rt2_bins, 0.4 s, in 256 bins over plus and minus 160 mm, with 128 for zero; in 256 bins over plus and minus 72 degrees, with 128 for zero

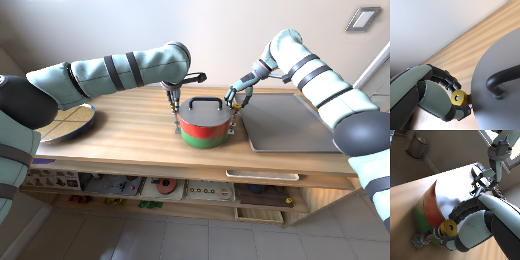R 645 -115 139, 0 1 -100, -13 99 1, 32, tips 12 17 104, 20 62 106, 5 61 105. L 644 115 136, 0 -1 -100, -87 -49 1, 32, tips 13 -17 105, 20 -62 105, 6 -62 106. Base. Head 4 29. Camera 219 6 414, 72 6 -69, 7 -100 -2

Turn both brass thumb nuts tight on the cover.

0 128 128 128 128 128 135 155 128 128 128 128 128 128 128 128 128 129 128 129 129 127 192 154 128 128 128 128 128 128 128 128 128 128 128 128 128 128
